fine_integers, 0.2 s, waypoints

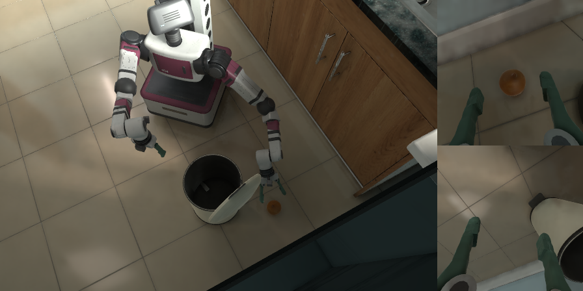R 524 53 403, 0 0 -100, 0 100 0, 100. L 484 598 108, 60 44 -67, 61 -79 2, 100. Camera 904 525 1618, -36 -16 -92, -30 95 -4
52416,5338,40325,-13,-31405,7,10000,48400,59779,10829,-25278,-8704,-11320,9952

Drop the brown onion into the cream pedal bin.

52420,5347,39908,-16,-31417,-5,10000,48401,59782,10399,-25278,-8691,-11327,9951
